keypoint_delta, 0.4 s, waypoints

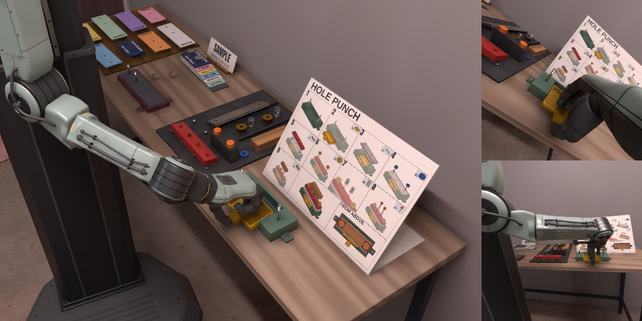R -11 902 866, 14 99 9, 82 -17 55, 42, tips 20 25 149, 31 87 150, 8 86 150, -14 48 80. Base. Camera 921, 0 65 76, 100 0 0

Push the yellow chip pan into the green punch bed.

R516496511504500504497501499t500500500i500500500m500500500r500500500 B500500500
